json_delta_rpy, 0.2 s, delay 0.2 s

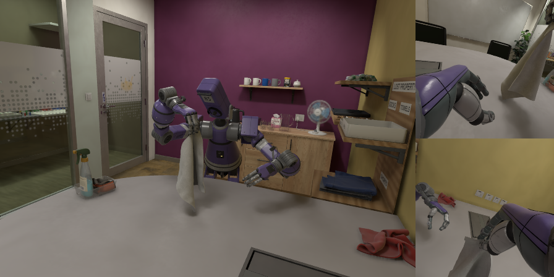R 598 -57 391, 4 31 -95, 60 75 27, 0, tips 14 42 123, 22 53 126, 4 54 125, -13 48 122. L 551 200 166, -14 -76 -64, -95 28 -13, 34, tips 15 -23 125, 21 -71 125, 4 -72 125, -12 -73 121. Base. Camera 1699 204 617, -96 -17 -22, -19 98 4

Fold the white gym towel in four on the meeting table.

{"right": {"position": {"x": -4.3, "y": 1.6, "z": 2.7}, "rotation": {"roll": -1.8, "pitch": -2.0, "yaw": 6.1}}, "left": {"position": {"x": -1.7, "y": -4.3, "z": 2.4}, "rotation": {"roll": -1.0, "pitch": 0.9, "yaw": 0.5}, "grip": 0.36}}
